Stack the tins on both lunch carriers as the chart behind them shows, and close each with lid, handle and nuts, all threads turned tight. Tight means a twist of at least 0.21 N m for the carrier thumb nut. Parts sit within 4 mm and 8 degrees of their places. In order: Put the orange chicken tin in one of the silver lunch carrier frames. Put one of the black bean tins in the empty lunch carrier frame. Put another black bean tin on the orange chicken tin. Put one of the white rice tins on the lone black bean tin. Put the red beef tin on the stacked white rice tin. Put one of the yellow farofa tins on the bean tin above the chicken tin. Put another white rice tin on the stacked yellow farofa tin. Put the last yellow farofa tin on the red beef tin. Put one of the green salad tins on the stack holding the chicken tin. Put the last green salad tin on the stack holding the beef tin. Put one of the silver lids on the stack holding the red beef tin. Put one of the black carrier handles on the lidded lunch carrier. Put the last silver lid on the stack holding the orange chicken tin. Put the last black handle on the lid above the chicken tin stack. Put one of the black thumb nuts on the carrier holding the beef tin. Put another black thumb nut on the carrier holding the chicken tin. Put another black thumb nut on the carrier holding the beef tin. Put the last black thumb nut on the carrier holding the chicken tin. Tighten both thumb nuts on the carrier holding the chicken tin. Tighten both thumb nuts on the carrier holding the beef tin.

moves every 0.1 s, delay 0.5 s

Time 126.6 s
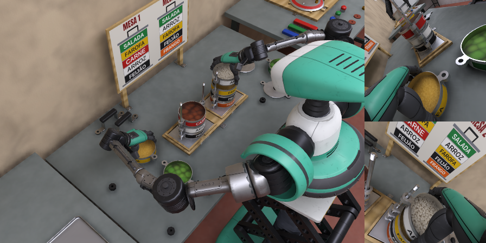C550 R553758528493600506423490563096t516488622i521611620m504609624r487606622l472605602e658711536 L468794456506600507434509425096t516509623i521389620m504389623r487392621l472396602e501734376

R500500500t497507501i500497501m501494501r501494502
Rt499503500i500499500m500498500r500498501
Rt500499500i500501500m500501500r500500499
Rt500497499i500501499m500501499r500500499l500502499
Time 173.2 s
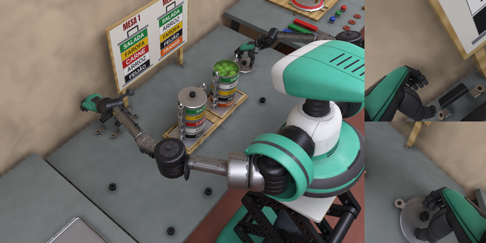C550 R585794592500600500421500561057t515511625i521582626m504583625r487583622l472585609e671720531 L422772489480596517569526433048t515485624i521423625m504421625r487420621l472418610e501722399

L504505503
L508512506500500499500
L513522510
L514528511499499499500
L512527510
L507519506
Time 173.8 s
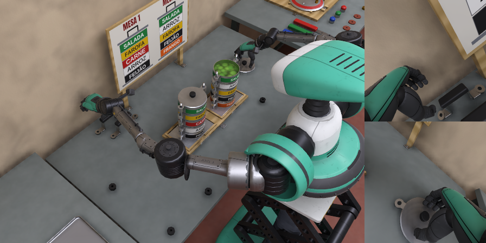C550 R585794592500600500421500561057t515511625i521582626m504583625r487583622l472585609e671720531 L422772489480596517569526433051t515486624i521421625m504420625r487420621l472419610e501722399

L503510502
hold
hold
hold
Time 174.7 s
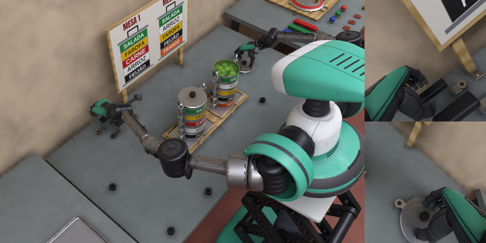C550 R585794592500600500421500561057t515511625i521582626m504583625r487583622l472585609e671720531 L428785494481597516570525433051t515486624i521421625m504420625r487420621l472419610e503727403

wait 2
Rt500503500i500497500m500496500r500497500l500497500 L500499501501500499500t500497500i500503500m500503500r500503500l500501500
R499500500500499500500t500505500i500496500m500495500r500495500l500495500 L500499501501500498500t500495500i500505500m500505500r500505500l500503500
Ri500495500m500495500r500495500l500495500 Lt500495500i500505500m500505500r500505500
Rt500504500i500494500m500495500r500495500l500495500 Lt500496500i500505500m500505500r500505500l500503500
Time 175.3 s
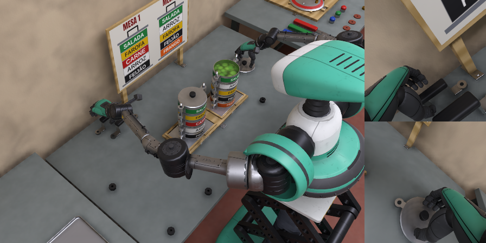C550 R586794592500600500421500561057t515511625i521582626m504583625r487583622l472585609e672720531 L428785494481597516570525433051t515486624i521421625m504420625r487420621l472419610e503727403

R500500500t500504500i500494500m500495500r500495500l500495500 Lt500496500i500505500m500505500r500505500l500503500
Rt500504500i500493500m500495500r500494500l500495500 Lt500496500i500505500m500505500r500505500l500503500
Rt500505500i500493500m500495500r500494500l500495500 Lt500496500i500505500m500505500r500505500l500503500
R500501499t500505500i500493500m500495500r500494500l500495500 Lt500496500i500505500m500505500r500505500l500503500
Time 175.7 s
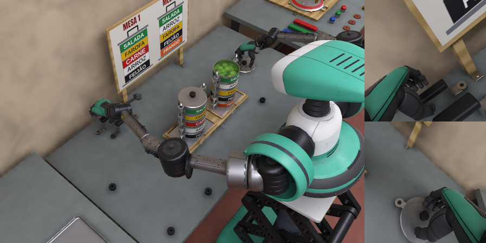C550 R586794592500600500420500560050t515514625i521579626m504579626r487579622l472581609e672720531 L428785494483597517571524433044t515483624i521424625m504424625r487424622l472421610e503728404

Rt500506500i500493500m500495500r500494500l500495500 Lt500496500i500505500m500505500r500505500l500504500
Rt500506500i500493500m500495500r500494500l500495500 Lt500496500i500505500m500505500r500505500l500504500
R501500500t500506500i500493500m500495500r500494500l500495500 Lt500495500i500505500m500505500r500505500l500504500
Rt500507499i500492499m500495499r500494500l500494500 Lt499500500i500501500m500505500r500505500l500505500
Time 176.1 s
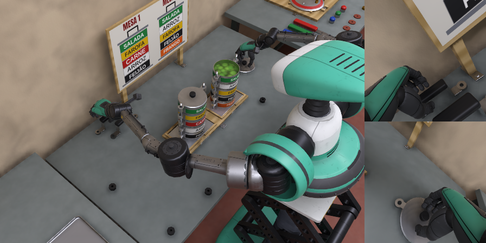C550 R586794592500600500420500560038t515519625i521571626m504572626r487572622l472574609e671720531 L428785494483597517571524433033t515478624i521430625m504430625r487430622l472424610e503728404

R501501500t500507499i500496499m500494499r500494500l500494500 Lt500498500i500502500m499500500r500506500l500507500
R500501500t500501499i500499499m500495500r500494500l501494500 Lt500490498i500505499m500501499r500501500l500510500
Rt500504499i500496499m499500500r500495500l501494500 Lt501482495i500508497m500502498r500502499
Rt501511497i499492498m500499499 Lt501479494i499509497m500504498r500503499
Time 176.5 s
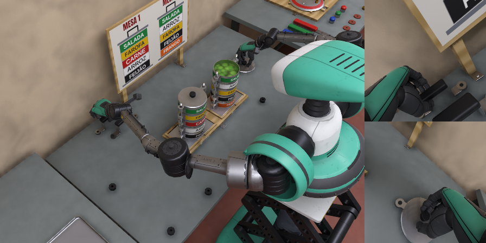C550 R586794592500600500420500560026t515525625i521564626m504567626r487566622l472569609e671720531 L428785494483597517571524433024t516474625i521436626m504436625r487436622l472428610e503728404

Rt502518495i499490497m500498498 Lt501481494i499510496
Rt502520494i499490496m501496498 Li499512497m500505499l501501500
Ri499489496m500495498l500499500 Lr501503499
Rt501515496i499491497
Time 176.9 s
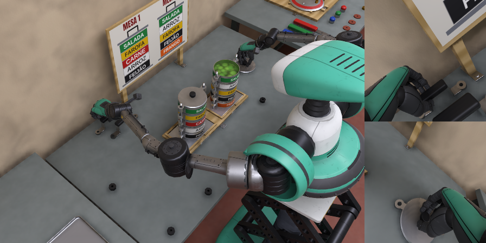C550 R586794592500600500420500560018t515528625i521559626m504562626r487557622l472560609e671720531 L428785494483597517570524433021t515474625i521437626m504438625r487439622l472439610e503727404

Rt501512497i499492498m500496499
hold
Rt501514496i500491497m501495498
Rt501516495i500490496m501494498
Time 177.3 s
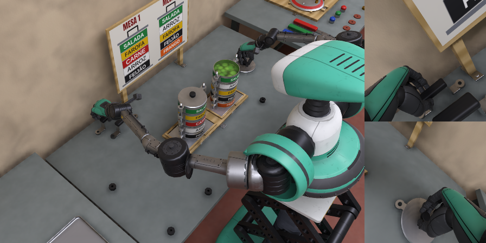C550 R586794592500600500420500560015t515531624i521558625m504563625r487555622l473557609e671720531 L428785494483597517571524433019t516472624i521437626m504438625r487440622l472441610e503728404

Rt501517494
Rt501515496i499492497m500495498
Rt500512497i499494498
Rt500511497
Rt501513496
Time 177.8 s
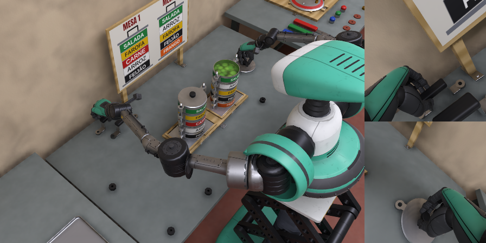C550 R586794592500600500420500560014t515530624i521557626m504563625r487555622l473556609e671720531 L428785494483597517571524433019t516472624i521437626m504438625r488440622l473442610e503728404

Rt501515496i499492497
R500499500t501517495i499491497m501494498
R500490500
R499478499t501514496i499492497
R495460492t501511497i499493498m500494498 Lt499482495
R491447483500501500500
R488439476t501513496i499492497m500494497
R486440472500502500500t501515495i499491496m501493497
R484441471t501516495i500490496
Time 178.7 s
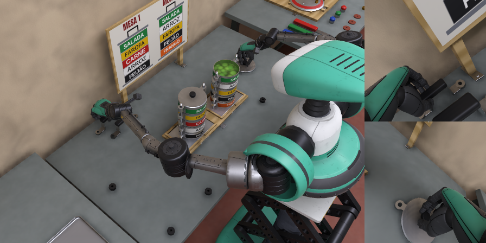C550 R586794592500600500420500560014t515531624i521557626m504563625r487555622l473556609e672720531 L428785494483597517571524433019t516472624i521437626m504438625r488440622l473442610e503728404

R484442471500501499500
R484442471500501499500i499491497
R483442469499502500500i499492497e488490507
R481445465499502500500t501517495m500491497r500498500l500499500e483490508 L500500500
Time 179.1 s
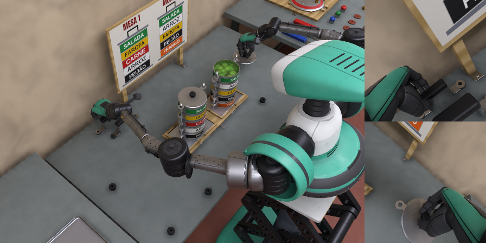C550 R583775586500600500421500561014t515531624i521557626m503563625r487555622l473556609e675716530 L428785494483597517571524433020t515473624i521438626m504439625r488440622l473442610e503728404

R479449461
R475458456500501499500t500511496i500496499m500494498r501496498l500498500
R473465451500502500500t501509497i499494498r501496498
R470475447i499493498m500500501r500498499l500498500
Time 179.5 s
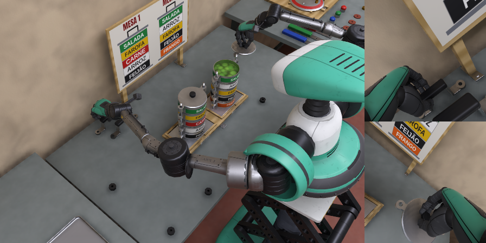C550 R576752575500600500422500563012t515532624i521554625m504563625r487555622l473556609e675713530 L428785494483597517571524433020t515473624i521438626m504439625r488440622l473442610e503728404

R475485454t500497503i500499502m500500503r499500501
R486493474t500498503m500499502
Rt500500502m500497501
Rt500504500m500495500
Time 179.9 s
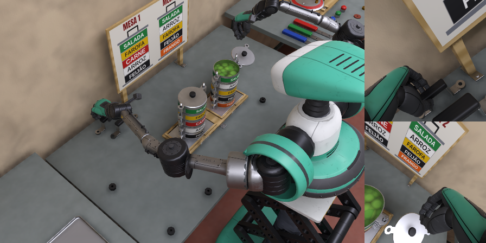C550 R568731560500600500424500564000t515542622i521551624m504555623r488553622l473555609e667710534 L428785494483597517571524433020t515473624i521438626m504439625r488440622l473442610e503728404

R501500500500500500500t501507497i500497498m500498499
Rt501506498i500498499
hold
L500499500
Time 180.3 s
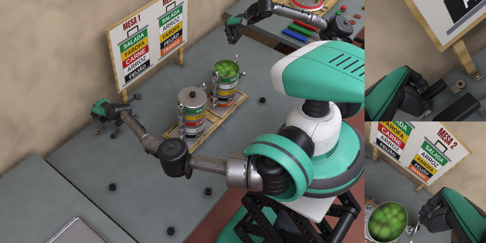C550 R558724542500600500424500566000t515539624i521552626m504556625r487551622l473553609e656708537 L428785494483597517571524433020t515473624i521438626m504439625r488440622l473442610e503728404

hold
hold
hold
Rt501505498
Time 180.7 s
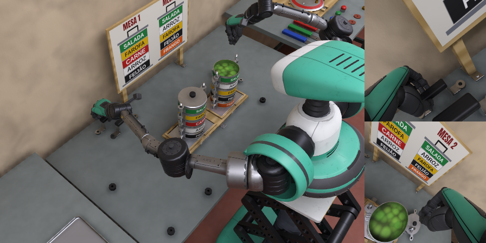C550 R559724542500600500425500566000t514540624i521549625m504552624r487551622l473553609e656708537 L428785494483597517571524433020t515473624i521438626m504439625r488440622l473442610e503728404

hold
Ri500500499
Ri500501500
hold
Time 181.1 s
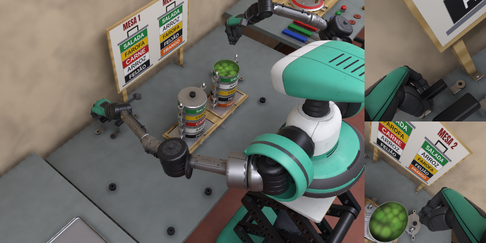C550 R559724542500600500425500566000t514540625i521549625m504553624r487551622l473553609e656708537 L428785494483597517571524433020t515473624i521438626m504439625r488440622l473442610e503728404

hold
R501501505500496500500t501504499i500502501 L500491500
R502503511500491500500t500496500i501510502m500507502r500507501l498507501 L502479500
R503510517500483500500t500481501i502522502m500515501r500519501l498519502 L508462499
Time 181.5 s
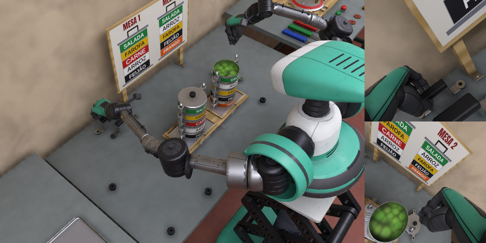C550 R559724542500600500424500566000t514540624i521548625m504553624r487551622l473553609e656708537 L428785494483597517571524433020t515473624i521438626m504439625r488440622l473442610e503728404

R504518520500476500500t500471500i501530500m500526500r499529500l500529500 L517451497
R505526521500472501500t500476500i500525499m500519500r501522499 L531450496500501499500
R504530520500471501500i499515498m500514500r501513499l501512498 L544455495e491479467
R504533519500471501500i499505499l501504499 L552461494499501499500
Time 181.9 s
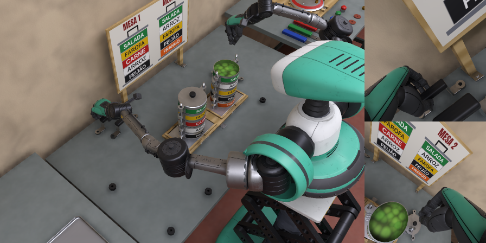C550 R558724543500600500423500564000t514540624i521549625m504553624r487551622l473553609e656708537 L428784494483597517571524433020t515473624i521438626m504439625r488440622l473442610e503727403

R503534518500471500500t501499500 L554464493499501499500
R503536517500471500500 L554466494499502498500
R502537516500471500500 L554465494
R503538516500471501500 L554464494499501498500e500484487
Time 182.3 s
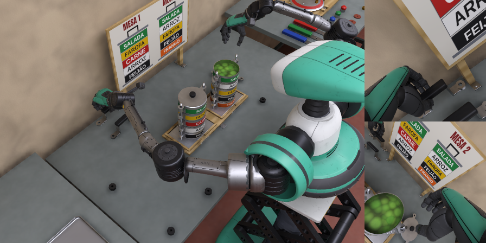C550 R560731550500600500408500539047t514515625i522578627m504576625r487578622l472581610e662711535 L434767493483597517570525433020t515473625i521438626m504439625r488440622l473442610e499721394

R503538515501470501500 L554465494499501498500e500483492
R503538515501470501500 L555465494e500484496
R502539515501471500500e470513504 L555466494498502499500e500485500
R502538516500471500500e465511503 L554464494e501483504
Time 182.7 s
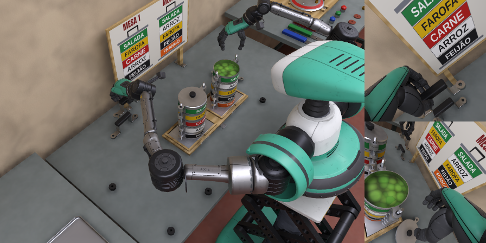C550 R561745558500600500400500500057t515511624i521583626m504582625r488583622l473585609e663715535 L455752491483597517570524432020t515473625i521438626m504439625r488440622l473442610e498714383

R502537516501471500500 L554463495499502498500e502481507
R503536513501474500500 L554465494499501498500e502482510
R502531511501478500500 L553466494e503481513
R501524508500486500500 L548469495499501499500e504480514
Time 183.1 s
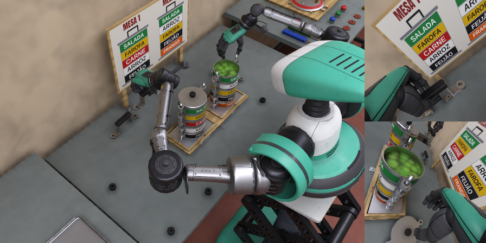C550 R562760564500600500408500460056t515511624i521583626m504582625r488583622l473585609e656720536 L476739489485597517569523432020t515473625i521438626m504439625r488440622l473442610e497709379

R500517504500493500500 L540475496
R501510501 L526486497499501499500
L515496498
L506502499
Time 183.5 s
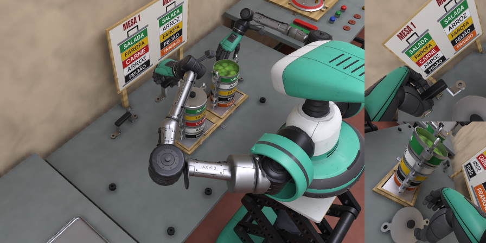C550 R563775570500600500430500429056t515511624i521583626m504582625r488583622l473585609e641725537 L497725487486598517568522430020t515473625i521438626m504439625r488440622l473442610e498702381

L502503500
L501502500
hold
hold
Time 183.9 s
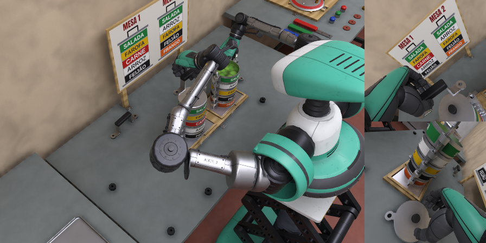C550 R563783572500600499440499420056t515511624i521583626m504582625r488583622l473585609e633727536 L513715485487598516568521429020t515473625i521438626m504439625r488440622l473442610e499695385

L500500500
hold
Li500511496m501503499r500504498
hold
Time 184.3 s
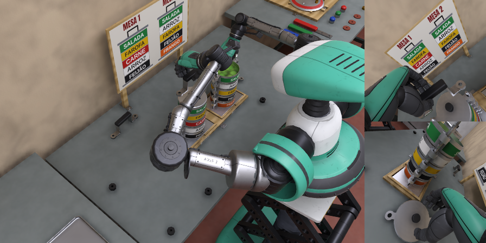C550 R563783572500600500440500420056t515511624i521583626m504582625r488583622l473585609e633727536 L515716485487598516568520429020t515473625i521438626m504439625r488440622l473442610e499696386

R500502499 L500501499
R500505499 L501504499500499499500
R500506499 L501506498500498499500t501481495i500510497r500502499
R501506499 L501506499500498499500
R501505499 L501505499501498500500
R501506499501499500500 L501505499501498500500
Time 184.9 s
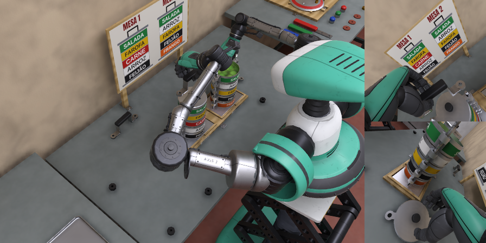C550 R563783572500600500440500420056t515511624i521583626m504582625r488583622l473585609e633727536 L515716485487598516568520429020t515473625i521438626m504439625r487440621l473442610e499696386

R500506499 L501505498
R500506499 L500505499
R500506499 L500505499
R500505499 L501505500
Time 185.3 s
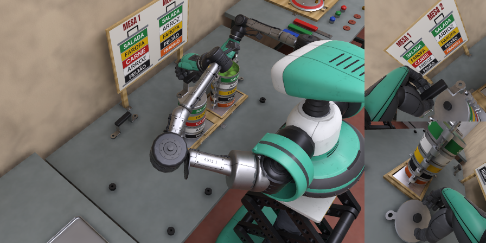C550 R563785572500600500440500420056t515511624i521583626m504582625r488583622l473585609e633728536 L515718484488598516569520430020t515473625i522438626m504439625r487440621l473442610e499697386

R500505500 L501505500
R500505500 L500505500
R500506500 L500505499
R500506499 L500505499
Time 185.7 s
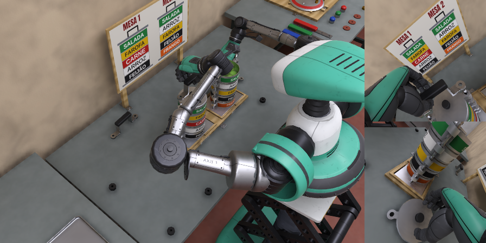C550 R564788571500600500441500419056t515511624i521583626m504582625r488583622l473585609e633729536 L515720484488598516570520432020t515473625i522438626m504439625r487440621l473442610e499698386

R500506500 L500505499
R500506500 L500505500
R500499500 L500499500
Ri499500500
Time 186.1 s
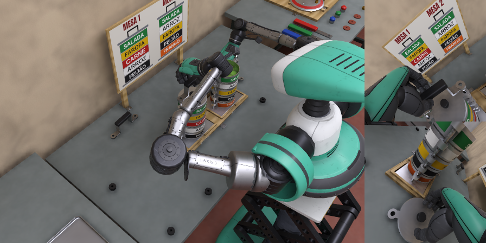C550 R564790571500600500441500419056t515511624i521583626m504582625r488583622l473585609e633730535 L515723484488598516570520432020t515473625i522438626m504439625r487440621l473442610e499699386

hold
hold
hold
hold
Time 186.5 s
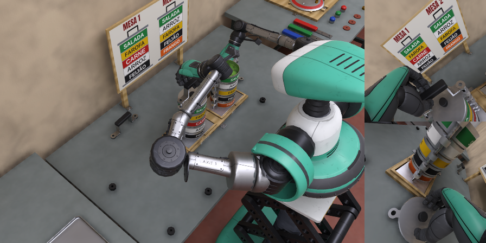C550 R564792571500600500441500419056t515511624i522582626m504582625r488583622l473585609e632730535 L515725484488598516570520432020t515473625i522438626m504439625r487440621l473442610e499700385

hold
L500500500500500499500
L500500500499500498500
L500500500499499498500
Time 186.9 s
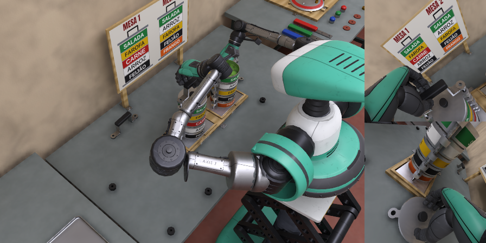C550 R564792571500600500441500419056t515511624i521583626m504582625r488583622l473585609e632730535 L515724484488598516570520432020t515473625i522438626m504439625r487440621l473442610e499699385

L500501500
L500501499500499499500
L500501499500500498500
L500502499t502481494r501502499
L500504500
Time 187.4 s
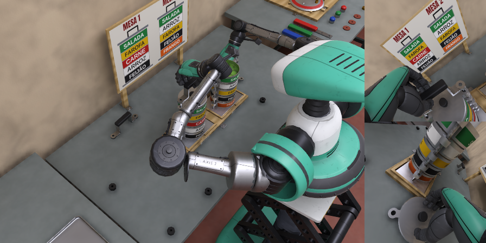C550 R564792571500600500441500419056t515511624i521583626m504582625r488583622l473585609e632730535 L515724484489598516571519432020t515473625i522438626m504439625r487440621l473442610e499700385

L501506500
L501505500
L500503500
hold
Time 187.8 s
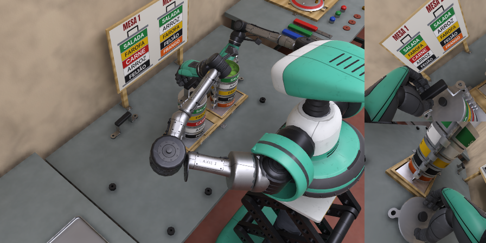C550 R564792571500600500441500419056t515511624i521583626m504582625r488583622l473585609e632730535 L515725484491598515572517432020t515473625i522438626m504439625r487440621l473442610e499700385

hold
hold
Rt500505500i500495500m500495500r500495500l500496500 L501500499
R501500499
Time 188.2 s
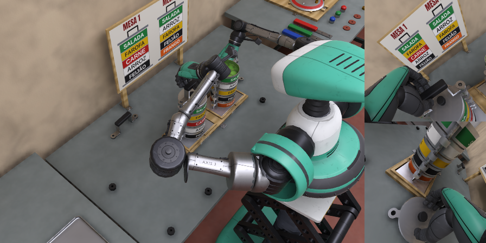C550 R564792571500600500441500419056t515511624i521583626m504582625r488583622l473585609e632730535 L515727484492598515572517432019t516473625i522438626m505439625r488439621l473442610e498701385

Rt500505500i500495500m500495500r500495500l500496500 L500501499
Rt500504500i500495500m500495500r500495500l500496500 L500503499
Rt500504500i500494500m500495500r500495500l500496500 L500505499
R500501500t500504500i500494500m500495500r500495500l500496500 L500505499
Rt500504500i500494500m500495500r500494500l500496500 L500505500
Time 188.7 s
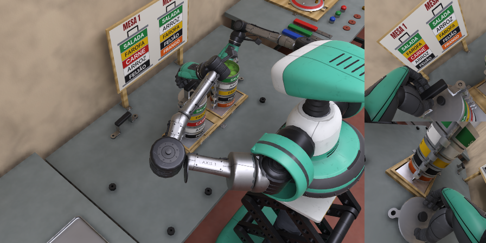C550 R564792571500600500441500419056t515511624i521582626m504582625r488582622l473584609e632730535 L515727484492598515572517432019t516473625i522438626m505439625r488439621l473442610e498701385

R500501500t500504500i500494500m500495500r500494500l500496500 L501505500
R500500500t500505500i500494500m500495500r500494500l500496500 L500499499
Rt500505500i500494500m500495500r500494500l500496500
R500499499t500505500i500494500m500495500r500494500l500496500
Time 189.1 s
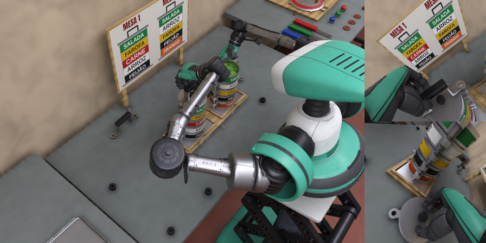C550 R564792571500600500441500419041t515518625i521574626m504574625r488574622l473578609e633730535 L515728484491598515572517432019t516473625i522438626m505439625r488439621l473442610e498702385

Rt500505500i500494500m500495500r500494500l500495500
Rt500505500i500494500m500495500r500494500l500495500
Rt500501500i500498500m500494500r500494500l500495500
Ri500499499m500497499r500494500l500495500 L500499500
